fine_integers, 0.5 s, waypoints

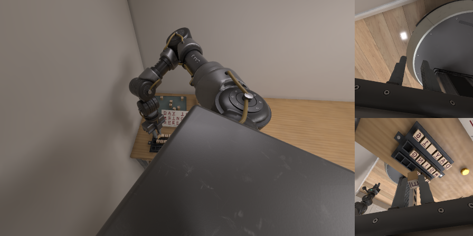R 358 -281 993, -13 8 -99, -13 -99 -6, 19. L 73 254 480, 0 0 -100, 0 -100 0, 30. Base. Head -58 53. Camera 90 -63 1572, 32 -51 -79, -85 -53 0
35800,-28098,99272,-30571,1904,2111,1892,7278,25372,47963,-31384,17,74,2999,0,0,0,-10104,9189

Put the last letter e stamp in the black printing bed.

33227,-25809,92421,-30687,-7446,2169,885,7292,25380,47969,-31378,18,67,2999,0,0,2,-10101,9188
